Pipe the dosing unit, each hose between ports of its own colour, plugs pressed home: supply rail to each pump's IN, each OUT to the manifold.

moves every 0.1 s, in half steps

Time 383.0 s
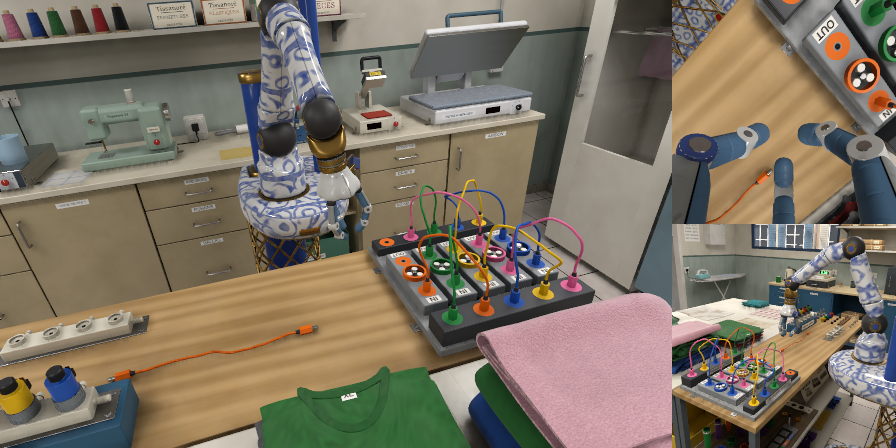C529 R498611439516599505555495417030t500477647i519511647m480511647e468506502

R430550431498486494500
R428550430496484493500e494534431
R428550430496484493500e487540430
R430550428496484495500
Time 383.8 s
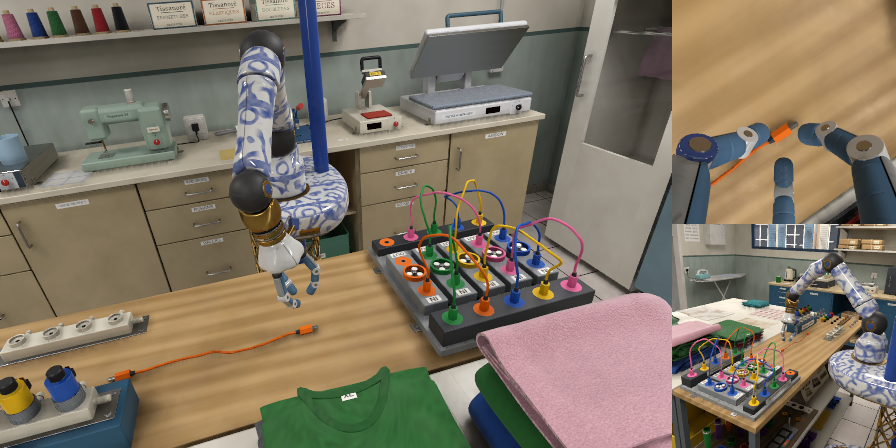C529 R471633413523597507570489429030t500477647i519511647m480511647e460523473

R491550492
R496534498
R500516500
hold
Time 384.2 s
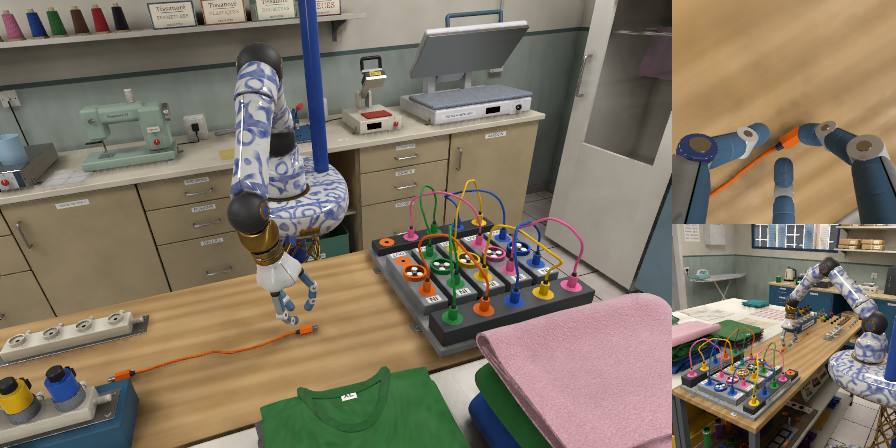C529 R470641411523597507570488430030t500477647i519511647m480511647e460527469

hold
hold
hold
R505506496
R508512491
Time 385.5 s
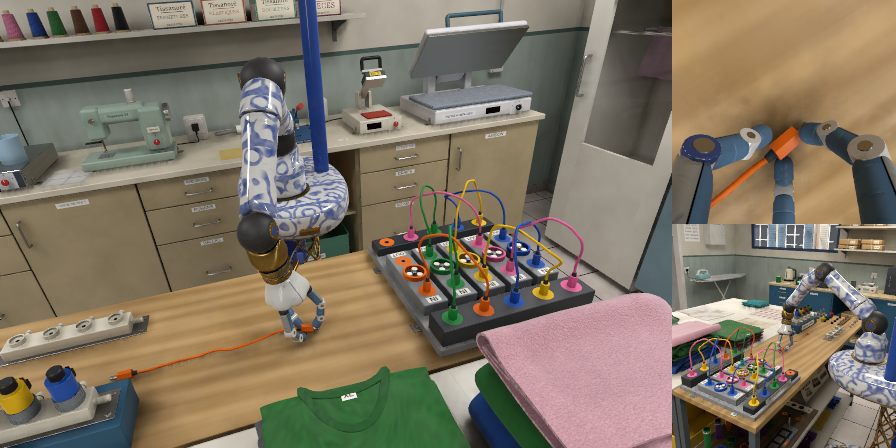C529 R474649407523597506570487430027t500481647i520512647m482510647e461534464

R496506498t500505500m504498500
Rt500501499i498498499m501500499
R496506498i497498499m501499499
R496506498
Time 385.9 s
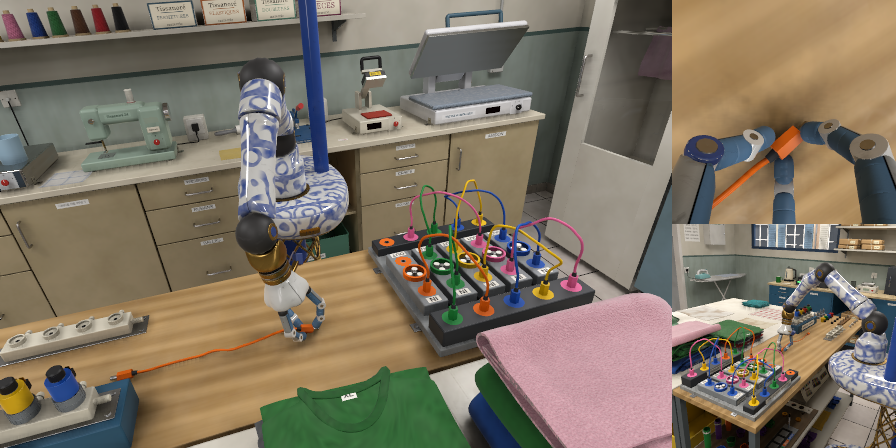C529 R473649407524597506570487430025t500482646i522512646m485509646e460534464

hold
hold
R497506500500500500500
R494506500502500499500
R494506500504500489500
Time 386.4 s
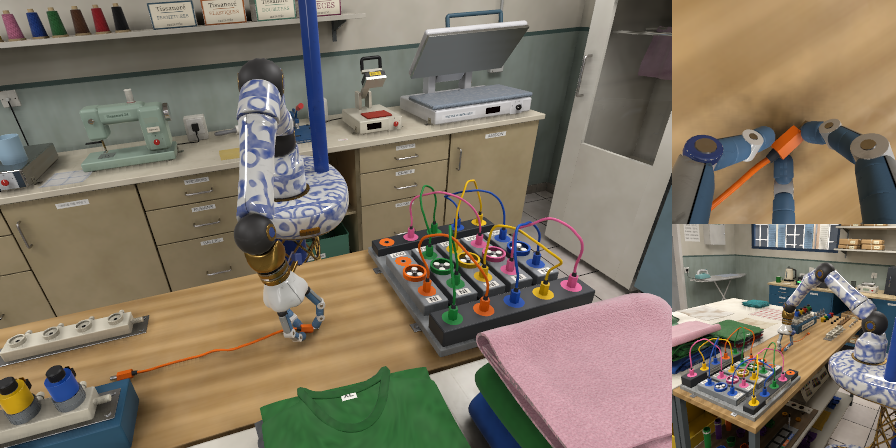C529 R473649407525597506570486430025t500482646i522513647m485508646e460534463

R493506498506500479500
R493506498509500471500
R493506498510500465500
R494506500510500462500
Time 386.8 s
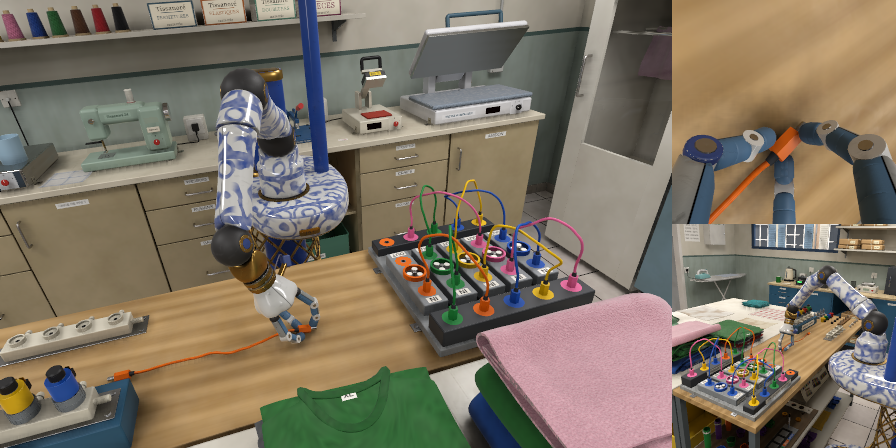C529 R472649407542590512567478429022t500483645i520512646m485509645e449539460

R496508498510500462500
R496508498511500461500
R496508498510500460500
R497508500508500461500e453562483
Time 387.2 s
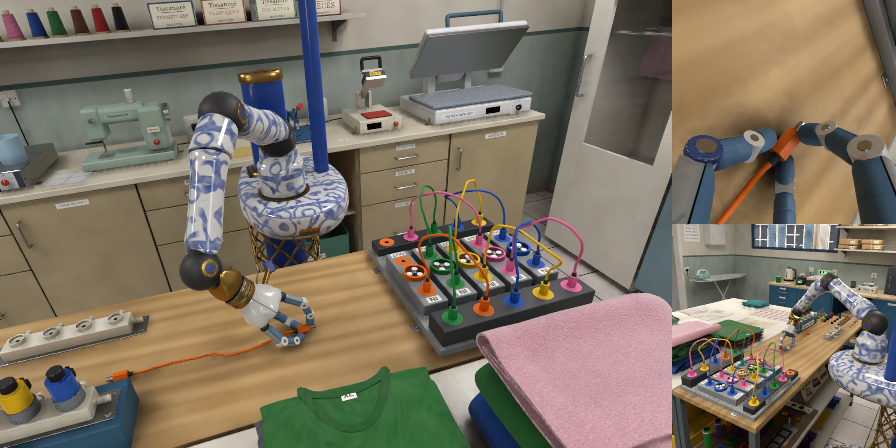C529 R471649407564574518560466427021t500484644i519511646m485509645e437549456

R499508498508500464500
R500506500508500472500
R500506500504502480500
R501504502504502489500
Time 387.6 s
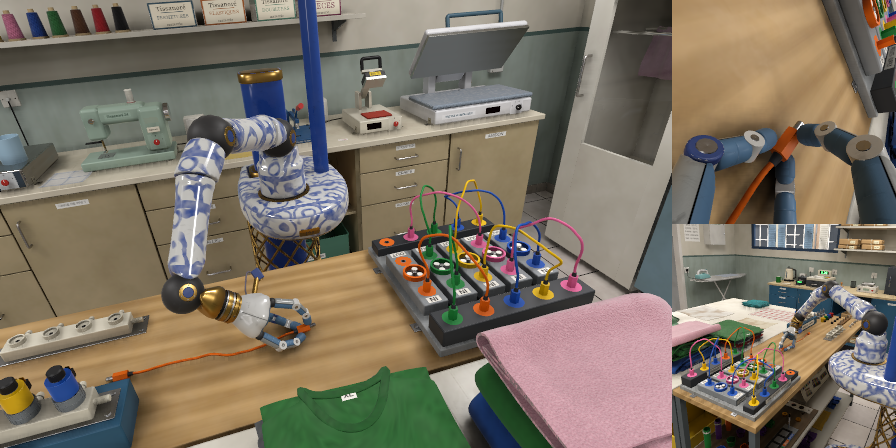C529 R471649406578559522552459425020t500484644i519511646m486509645e431559454

R501504502502500496500
hold
hold
Rt500506498i489494495m508491495
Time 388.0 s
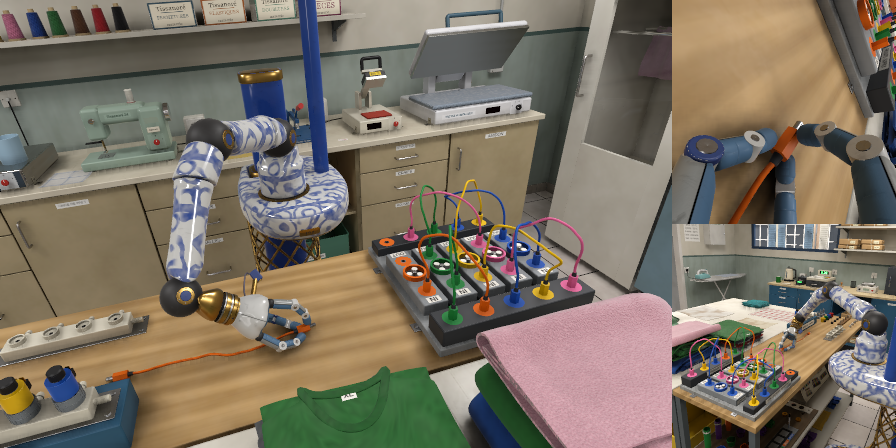C529 R471649406579557522551458425020t500485644i519511646m486510645e430560454

Rt500514493i478487487m519485487
R503502500t500514493m519485487
Rt500515492i485491491m519486486
R502492499t500516492m520485485
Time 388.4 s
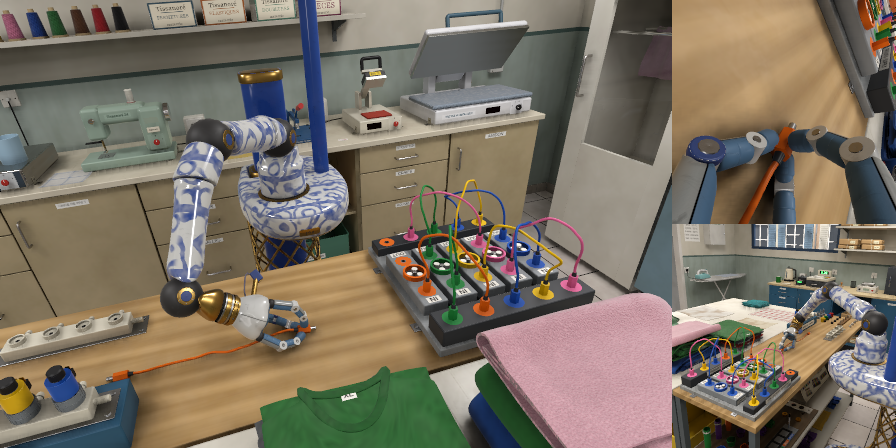C529 R471649406579557522551459425011t500486644i511506643m488507644e430560454

R502478499t500517491i484491490
R501464502m521484484
R500454503t500518490i483490489m522483483
R500456500t500519489i482490488m523483482
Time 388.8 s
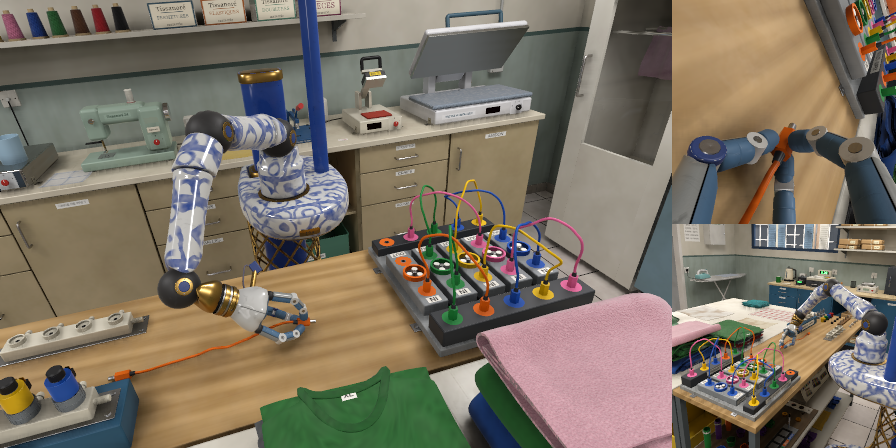C529 R471643407579558522551459425010t500487644i511506643m488507644e430555455

R500468500i481489487m523482481
R500482500t500520488i480489486m524482480
R500492500t500521487i480489485m525481479
hold
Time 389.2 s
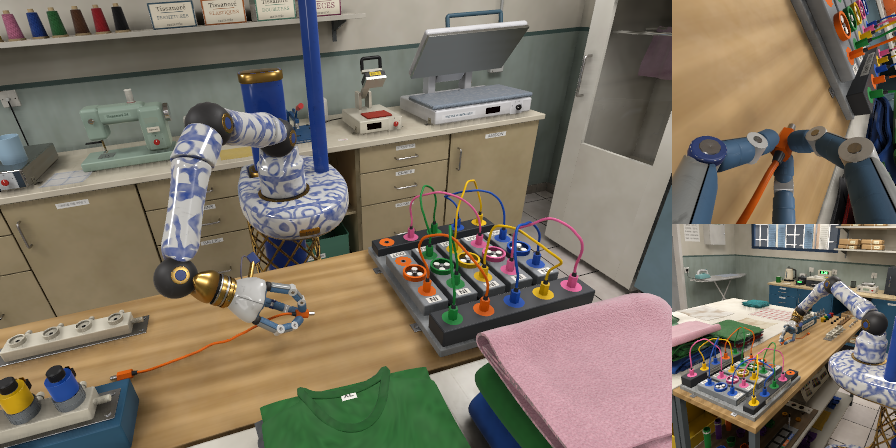C529 R471638406579558522551459425010t500487644i511506643m488507644e431553456

hold
R511494509500500506500
R524490519497500515500
R542482533496500530500t499523486i478488484m526480477
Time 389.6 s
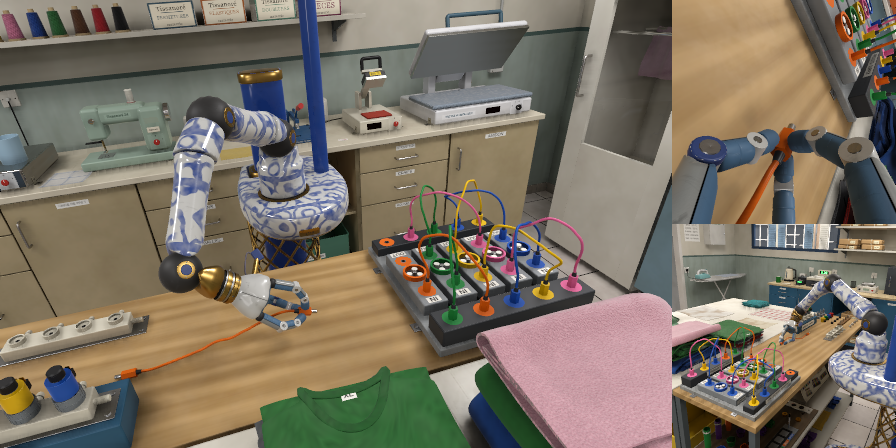C529 R473637408576561522553461425010t500487644i511506643m488506644e433548458

R556476544494502539500t499523486
R567470553494502545500t499526482i475486480m530478472
R570470556494502548500t499527481i475485479m531477470
R571470555494502548500t499528481i474485479
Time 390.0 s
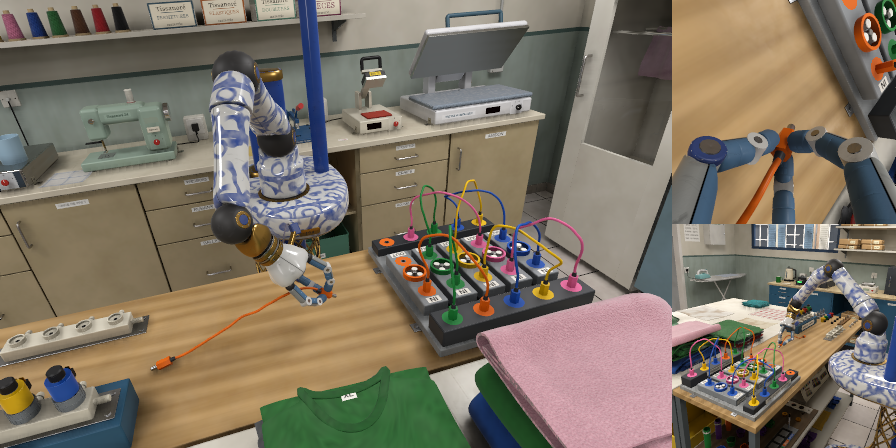C529 R486633418554582517562475425010t500487644i510506643m488506644e449528468

R573470556494502548500t499528480i474485477m532477468
R573470556492504549500t499529479i473484477m532476467
R573472553491504548500t499529479i472484476m533476466
R574472555491504548500t499530478m534476465
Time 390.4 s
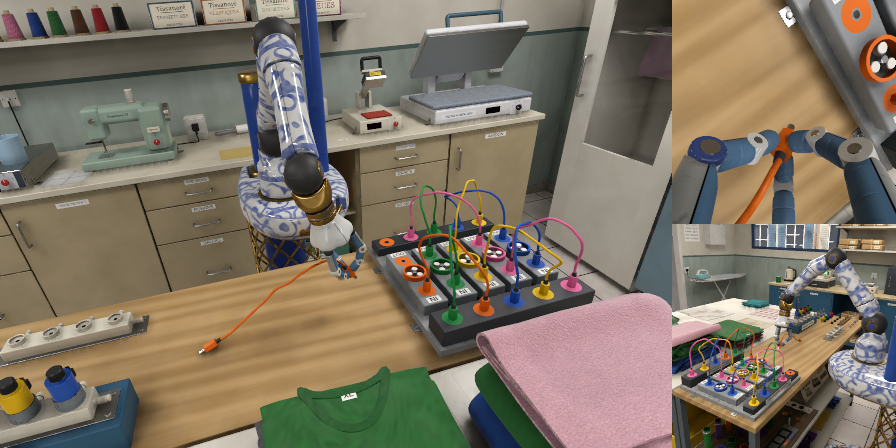C529 R500627430524596511565492425009t500487644i510506643m488506644e469516484

R573474556491504548500
R575474556489504549500
R575474556489504549500t499530477m534475464
R573476553491506548500
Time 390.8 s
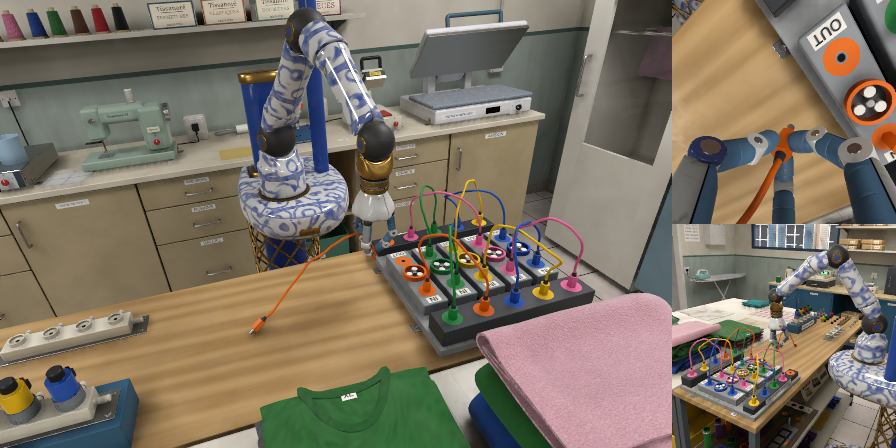C529 R514622441491600503563508423009t500487644i510506643m488506644e485514497

R569478549491510542500
R555484539493520532500
R542490527496534520500t499530477
R529496512499548508500t499530477e537528497
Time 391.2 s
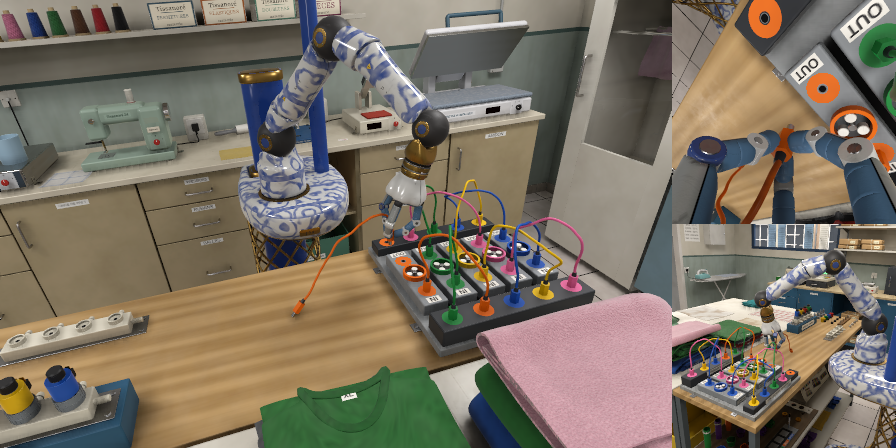C529 R526618450468595502548518414009t500488643i510506643m488506644e499519502

R518500503501556502500t499528480i476486481m531476468
R514502498500560500500t499530477i473484477m534475463
R514504498501558502500t499530477
R516516500501546502500t499530477
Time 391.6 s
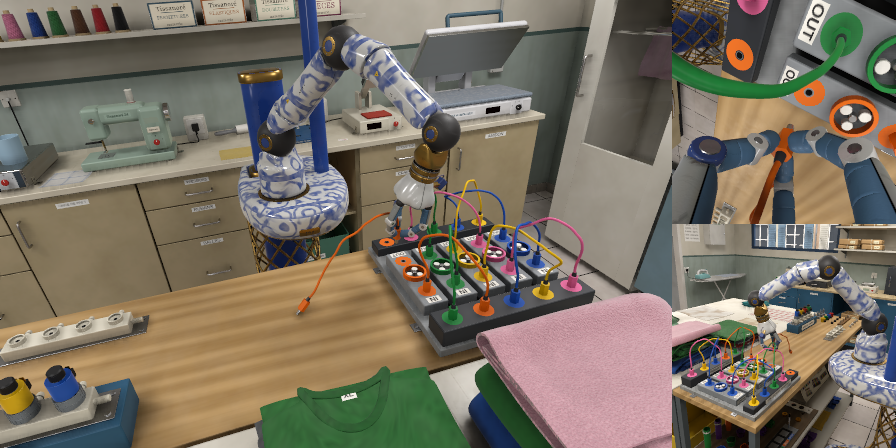C529 R529619450470594515509518402009t500488643i510506643m488506644e503524499

R514528501501534502500t499530477
R511538501500518500500t499529479i476485480m532475466
R508544501t498524484i482489487m527477474
R506536500t498522486i485490490m525478477
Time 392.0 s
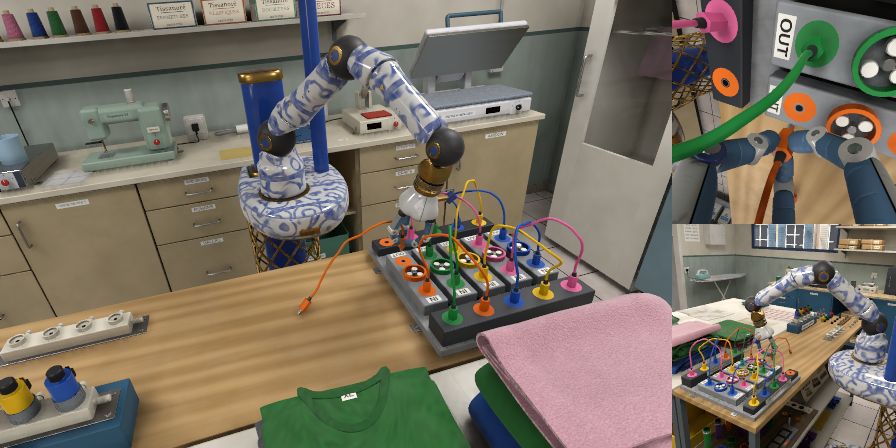C529 R532626450472594520493519402009t500487643i510506643m488506644e506529496

R503522500500500500500t498522486
R500510500t498523486m525478476
Rt498523485
Rt498523485
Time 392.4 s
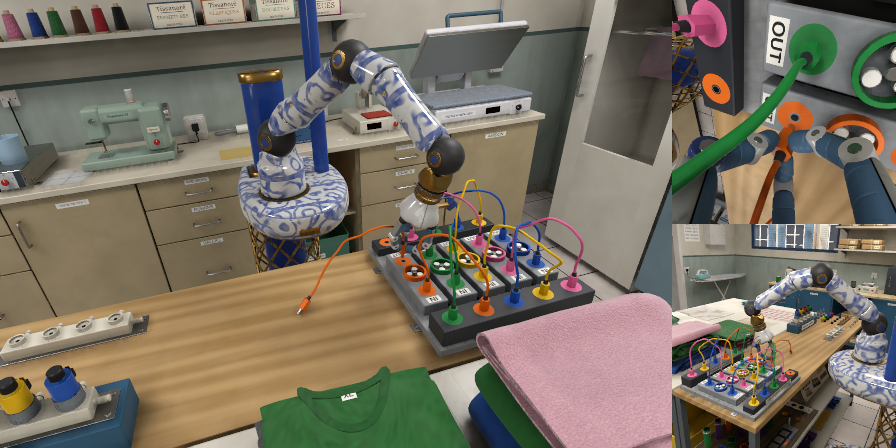C529 R532629450472594520493519402010t500487644i511506643m488506644e507531495

Rt498523485i485491490
Rt498523485
R500502503499500498500t498523485
R500506503497500497500t498523485i486491491
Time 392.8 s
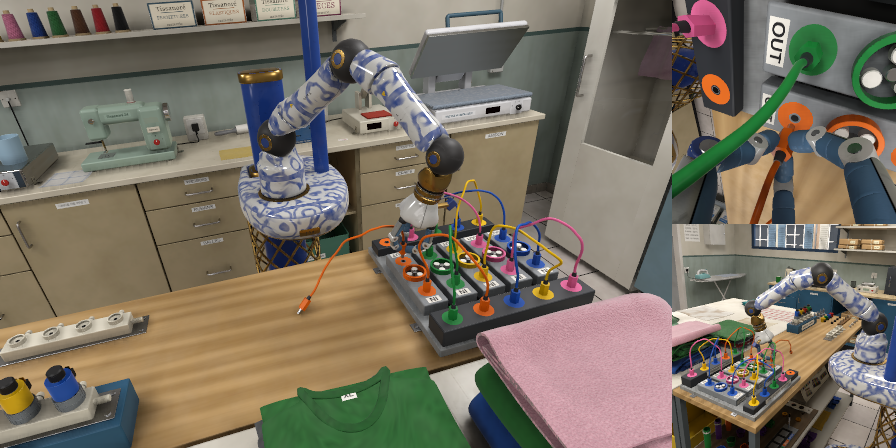C529 R532630451473594520493518402010t500487644i511506643m488506644e507531495

R500512503496500495500t498523485m525477476
R500516503495500494500t498524485
R501516502t498524485
R500512500t498524484
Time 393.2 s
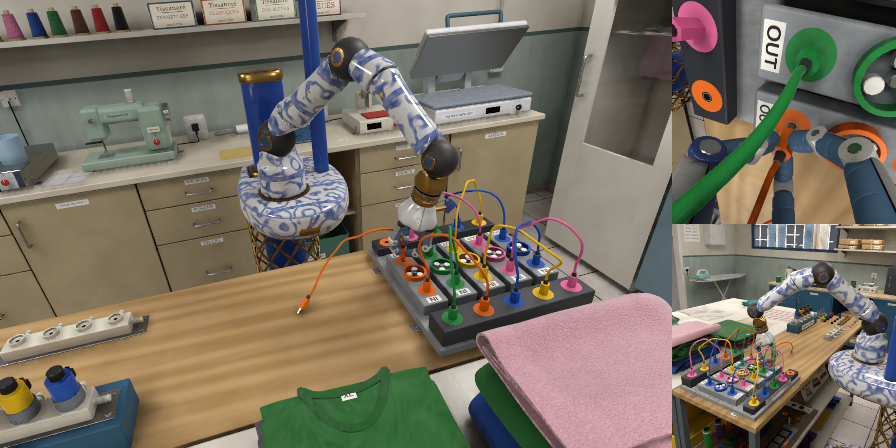C529 R533633451476595517494516401010t500487644i511506643m488506644e507530496

R500508500t498524484i487491491
R498508501t498527482i483489488m529476471
Rt498529478i479487484m532475466
Rt498532475i476485480m535474461
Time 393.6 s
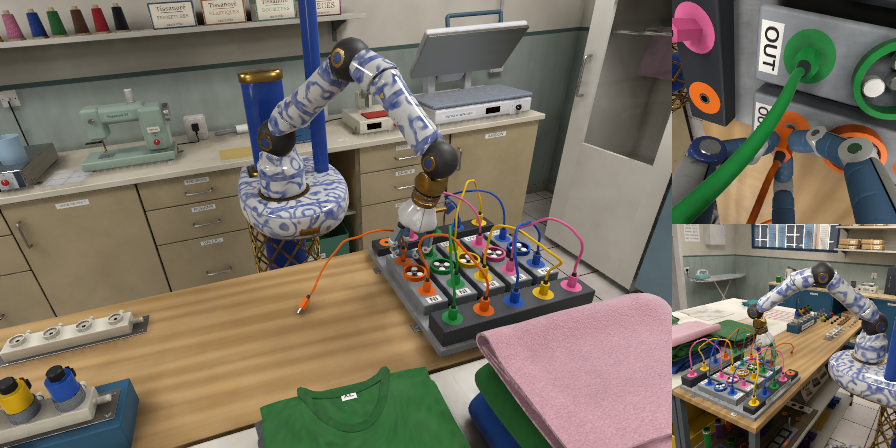C529 R533633451476596517494516401009t500487644i511506643m488506644e507530496

Rt498532475
Rt498530477i476485481
Rt498529478
Rt498530478
R497506500t498530477
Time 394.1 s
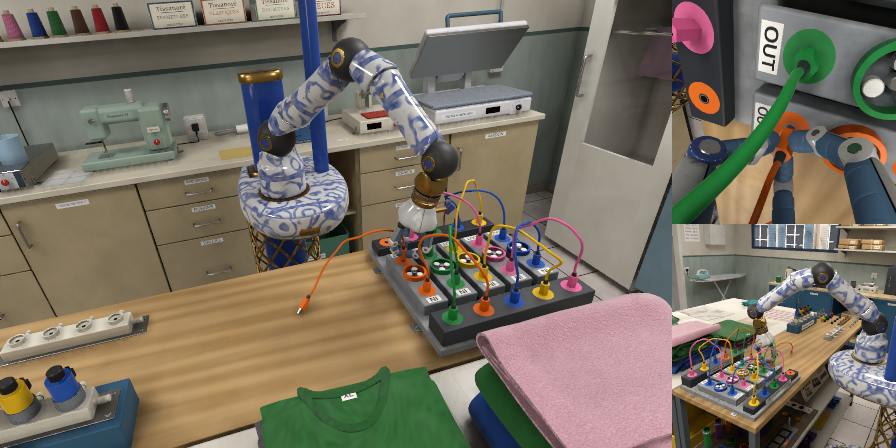C529 R533633451476596517494516401009t500487643i511506643m488506644e507530496

R497508500t498530477
R498512501t498530478
R498518501t498529478i477485482
R498524501t498529478m534474462
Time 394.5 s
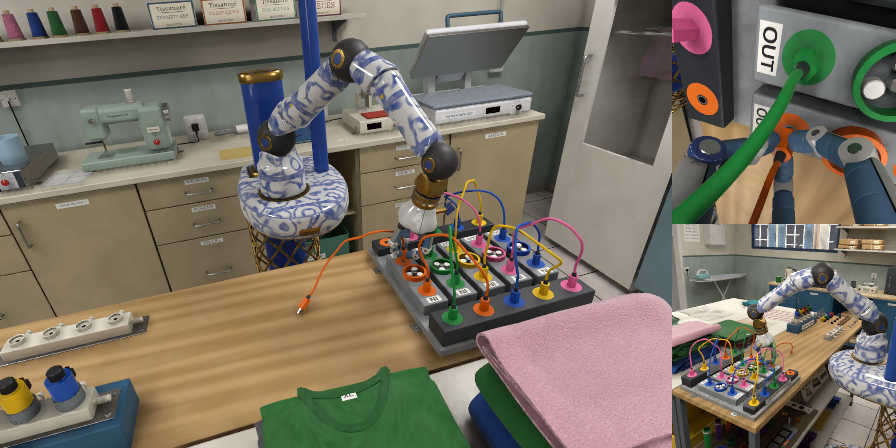C529 R533634451476596517494516401009t500487643i511506643m488506643e507531496

R497524500t498529478
R497530500t500529480i469482470m535481467
R496534501
R496532501
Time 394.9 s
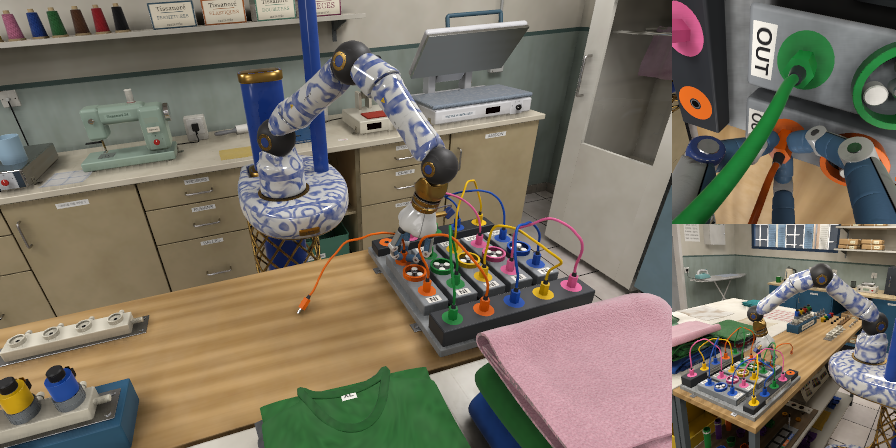C529 R533636451476596517494516401009t500487643i510505642m489506643e508532495

R496530501
hold
hold
hold
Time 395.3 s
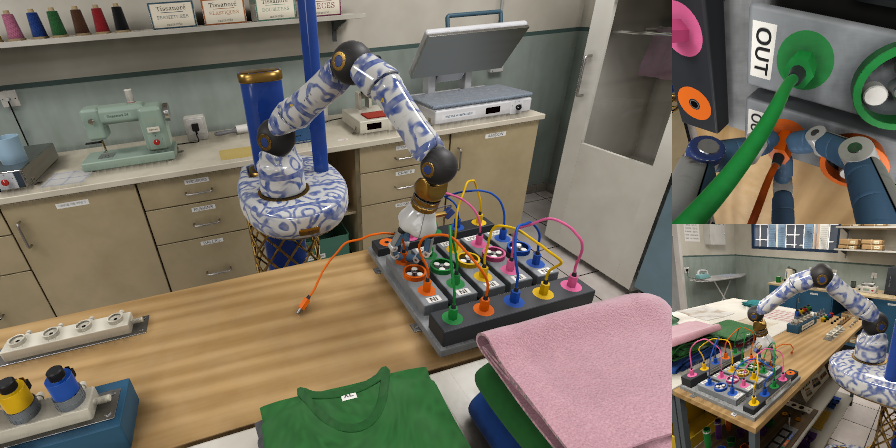C529 R533637451477596517494516401009t500487643i510505641m488505642e508532495

R497526503
R497520503
R496512501
R496504501
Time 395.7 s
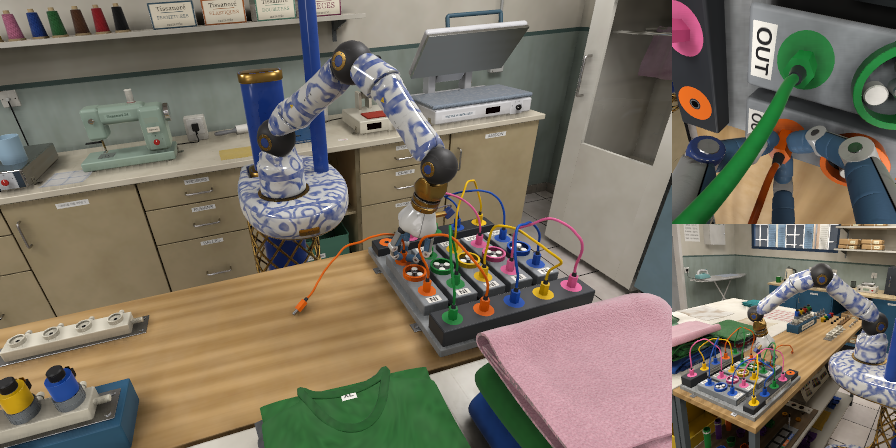C529 R533636451476596517494516401009t500487643i510505642m489506642e508532495

R496500501
R498498501
R498498501
hold
